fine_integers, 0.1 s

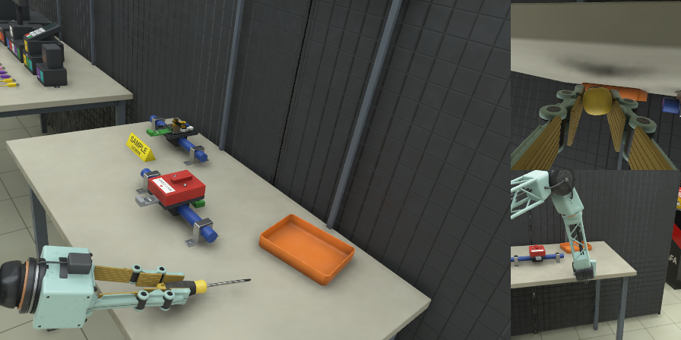R 713 -786 43, 92 -29 -26, 30 95 0, 32. Base. Camera 367 -1287 651, 63 62 -47, 75 -65 16
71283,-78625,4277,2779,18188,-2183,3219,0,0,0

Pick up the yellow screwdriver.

70797,-78807,6568,1156,18355,-1197,0,2,0,0
